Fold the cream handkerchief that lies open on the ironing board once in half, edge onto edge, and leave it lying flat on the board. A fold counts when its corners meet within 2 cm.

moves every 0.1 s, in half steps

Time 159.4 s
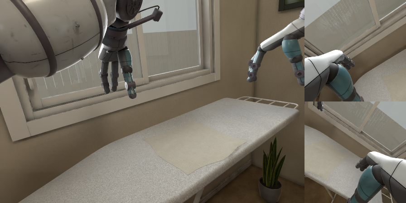C516 R593531392500600501442499581119t521486652i530630654m506630655e711477318 L472526383500600500559500419119t522514652i530370654m506370654e429511270

hold
R496502503t500503501i500497501m500496500 L503502499t500497501i500503501m500504500
R491504504498500499500t500507501i500493501m500493500 L508506497498500499500t500493501i500507501m500507500
R479510510496502498500t500510501i500490501m500490500 L514512494496502498500t500490501i500510501m500510500
R472514515496502498500t500511501i500489500m500489500 L522518491496502498500t500489500i500511500m500511500
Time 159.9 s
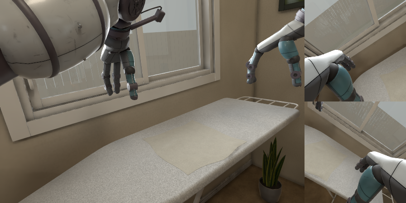C516 R590532394501600499442501582106t522495653i530620655m506622654e709476320 L474528382501600499558499419106t522505653i530379655m506378654e429511271

R463518520495502497500t500510500i500490500m500489500 L529524488495502497500t500490500i500510500m500511500
R461520520495502497500t500511500i500490500m500489500 L535528484496502496500t500490500i500510500m500511500
R457522523495504497500t500510500i500490500m500489500 L537528485494504495500t500489500i500510500m500511500
R455522522495504497500t500510500i500489500m500489500 L537528485493504496500t500488500i500511500m500511500
R455522522495502497500t500511500i500489500m500489500 L537528485493502496500t500488500i500511500m500512500
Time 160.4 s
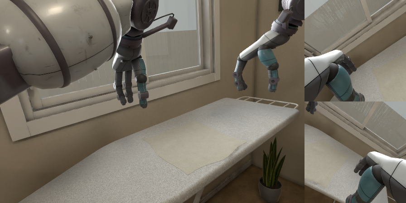C516 R580537399504600494444507583074t521510654i530604655m506605654e698469330 L483535378504600494556493418073t522489653i530396655m506395654e429515272

R455522522495502497500t500510500i500489500m500488500 L538528483495502497500t500489500i500511500m500512500e502510505
R457522523495502497500t500509500i500496500m500495500 L538528483496504496500t500498500i500501500m500501500e504506506
R457520523495504497500t500502500i500496500m500495500 L537526485494504495500t500490499i500507499m500503499
R455522522495504497500t500502500 L537530485494502495500t500501500i500502500m500502500
R454522524495504497500t500499500m500499500 L537528485493502496500t500497500i500504500
